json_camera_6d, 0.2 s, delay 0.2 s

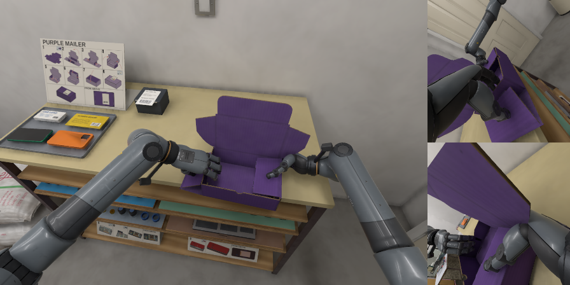R 157 72 680, -94 33 -7, -23 -48 85, 93, tips 17 -8 122, 28 95 126, 6 107 124, -18 107 121. L -30 100 667, 26 42 87, -96 -1 29, 57, tips 16 -8 124, 27 -81 125, 6 -81 125, -16 -81 121. Base. Camera 1444, 0 -71 -70
{"right": {"position": [0.157, 0.072, 0.680], "rotation": [-0.241, -0.817, -0.525, -0.231, -0.477, 0.848], "gripper": 0.093, "thumb": [0.017, -0.008, 0.122], "index": [0.028, 0.095, 0.126], "middle": [0.006, 0.107, 0.124], "ring": [-0.018, 0.107, 0.121]}, "left": {"position": [-0.030, 0.100, 0.667], "rotation": [-0.130, 0.907, -0.400, -0.957, -0.010, 0.288], "gripper": 0.057, "thumb": [0.016, -0.008, 0.124], "index": [0.027, -0.081, 0.125], "middle": [0.006, -0.081, 0.125], "ring": [-0.016, -0.081, 0.121]}, "base": [0.000, 0.000, 0.000]}

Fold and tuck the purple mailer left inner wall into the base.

{"right": {"position": [0.157, 0.073, 0.681], "rotation": [-0.246, -0.812, -0.530, -0.236, -0.480, 0.845], "gripper": 0.090, "thumb": [0.017, -0.007, 0.123], "index": [0.028, 0.093, 0.126], "middle": [0.006, 0.106, 0.124], "ring": [-0.018, 0.106, 0.121]}, "left": {"position": [-0.029, 0.102, 0.669], "rotation": [-0.133, 0.907, -0.401, -0.954, -0.007, 0.301], "gripper": 0.037, "thumb": [0.018, -0.018, 0.123], "index": [0.027, -0.081, 0.125], "middle": [0.006, -0.081, 0.125], "ring": [-0.015, -0.081, 0.121]}, "base": [0.000, 0.000, 0.000]}
